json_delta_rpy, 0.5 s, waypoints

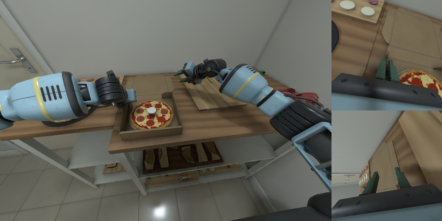R 782 -161 84, 68 53 -50, 0 -69 -73, 46. L 669 119 39, 71 0 -71, 2 -100 2, 8. Base. Camera 216 -11 374, 72 -10 -68, -13 -99 0

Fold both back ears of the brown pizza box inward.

{"right": {"position": {"x": 6.8, "y": 15.3, "z": -43.6}, "rotation": {"roll": -0.1, "pitch": 0.0, "yaw": 0.0}}, "left": {"position": {"x": -0.1, "y": 0.8, "z": 23.1}, "rotation": {"roll": -5.2, "pitch": -1.8, "yaw": 0.0}, "grip": 0.00}, "base": {"forward": 0.1, "left": -0.1, "turn_left": 0.0}}
